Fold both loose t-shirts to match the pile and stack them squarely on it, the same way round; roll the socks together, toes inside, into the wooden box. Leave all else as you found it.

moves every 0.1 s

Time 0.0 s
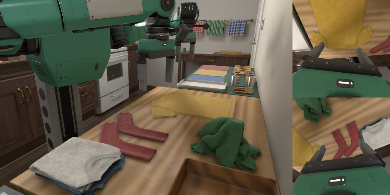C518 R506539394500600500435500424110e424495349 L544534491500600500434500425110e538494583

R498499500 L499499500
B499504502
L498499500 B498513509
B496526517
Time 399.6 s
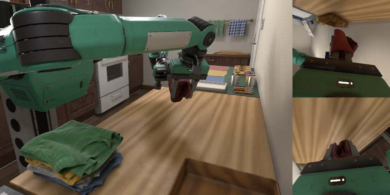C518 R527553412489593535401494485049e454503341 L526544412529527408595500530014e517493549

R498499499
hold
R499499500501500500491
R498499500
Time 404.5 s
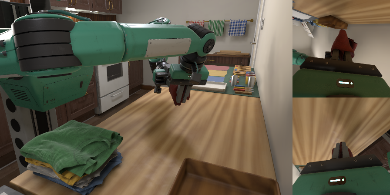C518 R526558412488593535401493485008e455506341 L527549412529527408595500531015e519498548

R498516500 L498516499
R499517500e501508500 L498517499
R499517500e501508500 L499518499
R499518500e502509501 L499518499
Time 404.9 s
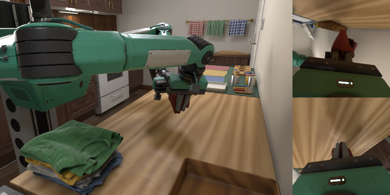C518 R526566412488593535401493485008e455509340 L526557412529527408595500531015e521505548

R499519500 L498519499
R499518500 L498518499
R499517500 L499517499e503513494
R499517500 L499517499e503513494
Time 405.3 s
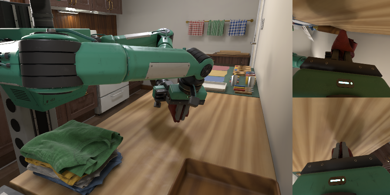C518 R526573412488593535401493485008e455514340 L526565412529527408595500531015e522511547

R499517500 L498517499
R499514500 L498514500
R499513500 L499513500
R499511500 L499512499
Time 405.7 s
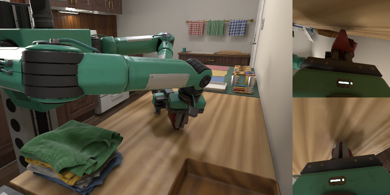C518 R526581412488593535401493485008e456518340 L526573412529527408595500531015e523517546

R499509500 L498510499
R499505500 L498505499
hold
hold
hold
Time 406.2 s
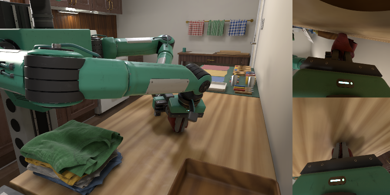C518 R526584412488593535401493485008e456519340 L526576412529527408595500531015e523520546

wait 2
R499499500500500499508
hold
R499498500
hold
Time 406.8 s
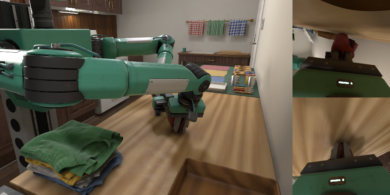C518 R526584412489593535401494485016e456519340 L526576412529527408595500530016e523520546

R499499500500500500516
hold
R499498500 L500499500501500500500
hold
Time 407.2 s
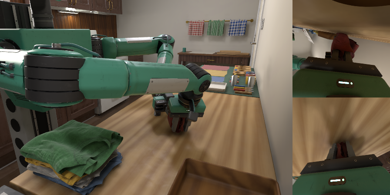C518 R527584412489593535401494485032e456519340 L526576412529528408595500530016e523519546

R499499500501501500516 L499499499
R499499500
R499499499500500500516
R499498499
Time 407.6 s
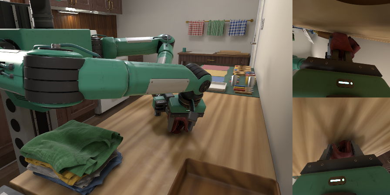C518 R527584412489593536401493486064e456519340 L526576412529528408595500530016e523519545

R499498499
R500494497500499500500
R501490494500498499503
R502487493500498499500
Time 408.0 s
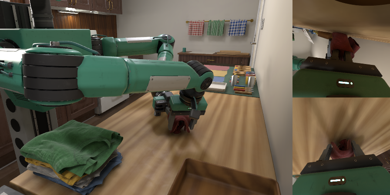C518 R527581410489593535402494484067e456518340 L526576412529528408595500530016e523519545

R502486493500498499500
R501485494501497499500
R501485494501497499504
R501485495500497498500e499492500
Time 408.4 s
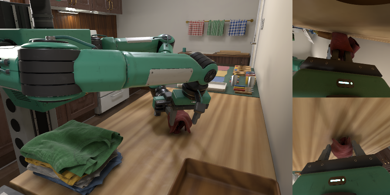C518 R529575408489593536402496480071e455516339 L526576412529528408595500530016e523519545

R500485496500496498500e500491501
R499485498500496499500
R499486498501496499504
R500487499501496498500
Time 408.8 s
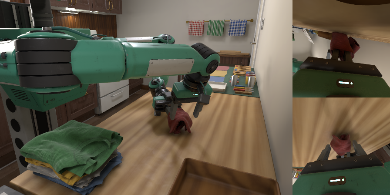C518 R529569407489593536404498474075e454513339 L526576412529528408595500530016e523519545

R499487499500497498496
R498488501500497499500
R498489503500498499488
R498490508
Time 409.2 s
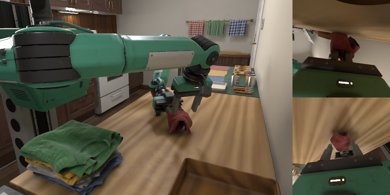C518 R529564408489593535405500470062e454510339 L526576412529528408595500530016e523519545

R498491512500499500491
R497493515
R496494517501500500492
R496496517
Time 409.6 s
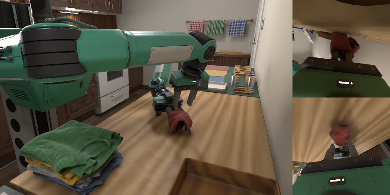C518 R528561415488593536405500469045e456509342 L526576412529528408595500530016e523519545

R497498515500500500492
R497499514
R496499513500500500493
R496499513
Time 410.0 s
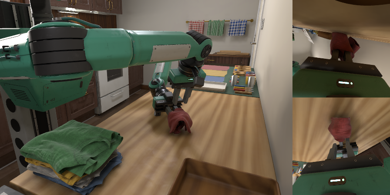C518 R527561421488593535405500469030e458509345 L526576412529528408595500530016e523519545

R496499513500500500495
R496499512
R497500511500500499495
R497500510
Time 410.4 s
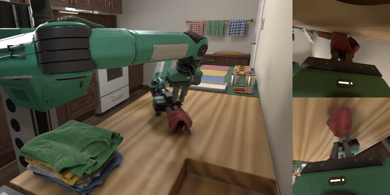C518 R526562426489593535405500469020e459508347 L526576412529528408595500530016e523519545

R497500508
R498499504
hold
hold
R498501500 L499499500500500500503
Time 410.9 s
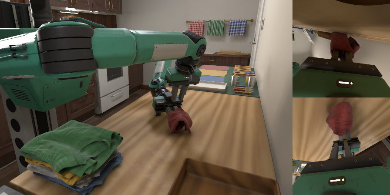C518 R526562428489593535405500469020e460508348 L526576412529528408595500530016e523519545

R498504501
R498505501
R499506501
R499507501
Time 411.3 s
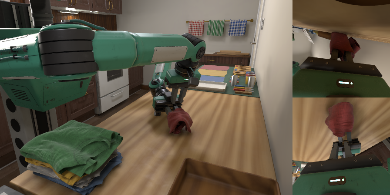C518 R525564429489593535405500469020e460510348 L526576412529528408595500530019e523519545

R498507502
R498507503e502502503
R498508502
R498508502
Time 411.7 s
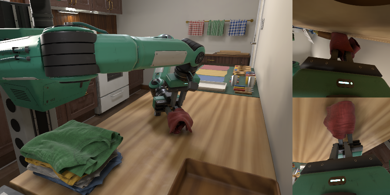C518 R525568430489593535405500469020e461511349 L526576412529528408595500530019e523519545

R498508502
R498508502
R498507502
R498506502
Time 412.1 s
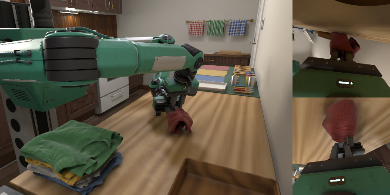C518 R525572431489593535405500469020e461513349 L526576412529528408595500530019e523519545

R498506502
R498506501
R499504501
R499502500
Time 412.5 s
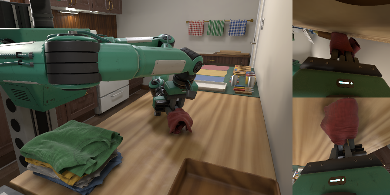C518 R525575432489593535405500469020e462514350 L526576412529528408595500530019e523519545

hold
hold
hold
R499499498
R500499497
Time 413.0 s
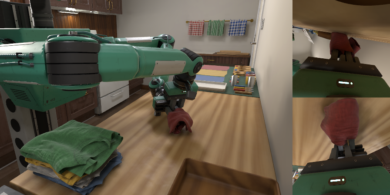C518 R525575432489593535405500469020e461514349 L526576412529528408595500530019e523519545

R500500496
R500500496
R500500495
R500501495
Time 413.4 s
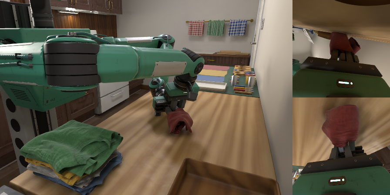C518 R525575430489593535405500469020e461515349 L526576412529528408595500530019e523519545

R500501494
R501501494
R501500494
R500500494
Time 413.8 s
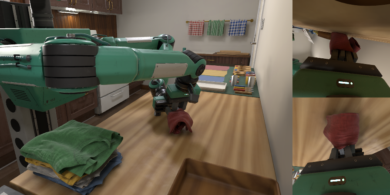C518 R526576427489593535405500469020e461515348 L526576412529528408595500530019e523519545

R500501494
R500501494
R501501494
R500501495
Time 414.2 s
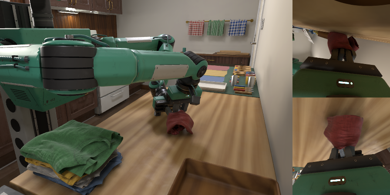C518 R527577425489593535405500469020e460516347 L526576412529528408595500530019e523519545

R500500496
R500500497
R499499498
hold
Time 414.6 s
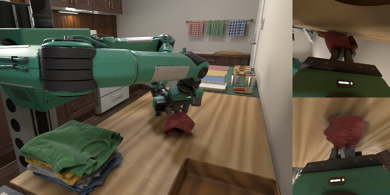C518 R527577424489593535405500469020e460516347 L526576412529528408595500530019e523519545

hold
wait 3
R499500498 L498499501
R500501497 L498498502
R500501497 L497498503
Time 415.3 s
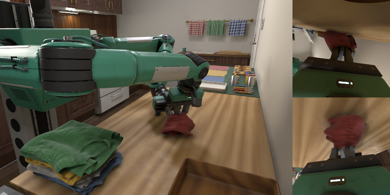C518 R528578423489593535405500469020e460517346 L526576413529528408595500530019e523519546

R499500497 L497498503
R499500497 L497499504
R500500497 L497498504
R500500497 L497498505
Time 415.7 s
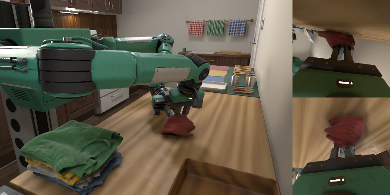C518 R528578422489593535405500469020e460517346 L525575415529528408595500530019e522519548

R499500498 L497498505
R499500498 L497498505
R499500498 L497498506
L497498506
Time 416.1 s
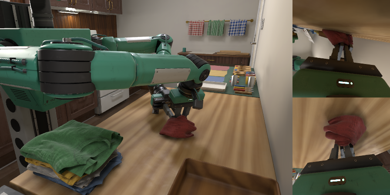C518 R528579421489593535405500469020e459517346 L525575418529528408595500530019e521519551

R499499499 L497497506
L497497506
L496497507
L496497507
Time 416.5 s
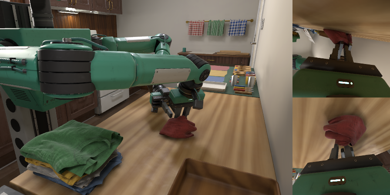C518 R528579421489593535405500469020e459517346 L524574420529528408595500530019e519518554

L496497508
L496496509
L495496509
L495496509
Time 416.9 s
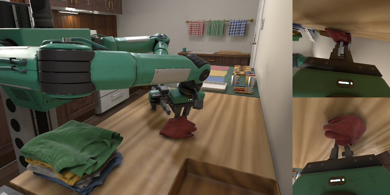C518 R528578421489593535405500469020e459517346 L522573425529528408595500530019e517518559

L496496509
L497497506
hold
hold
hold
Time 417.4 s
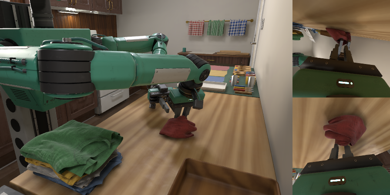C518 R528578421489593535405500469020e459517346 L522572427529528408595500530019e515518562

R499498501
R498496501
R498494501
R498493501500500500503
